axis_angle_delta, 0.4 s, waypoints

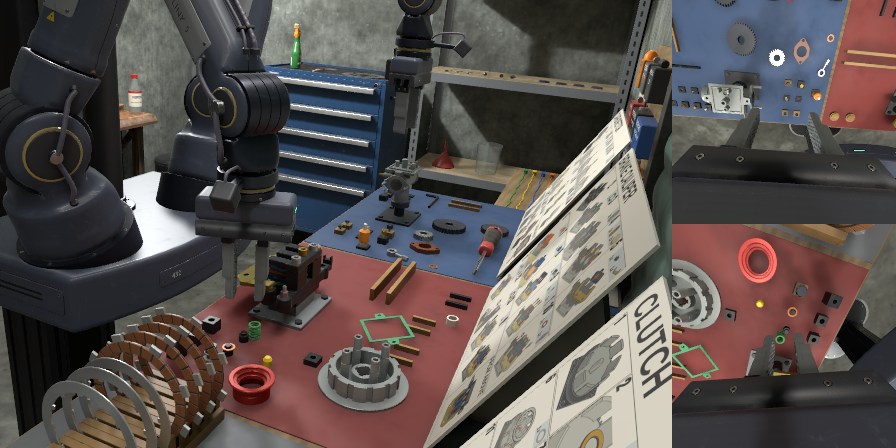R 346 -160 84, 0 0 -100, -93 -37 0, 24. L 380 332 224, 0 0 -100, 0 -100 0, 60. Base. Camera 687 -714 411, -36 87 -34, 91 40 8

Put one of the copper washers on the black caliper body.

right position: -0.8 -2.3 -4.1; rotation: 0.00 0.02 1.00 8.7
left position: 0.0 0.0 0.0
base: 0.0 0.0 0.0
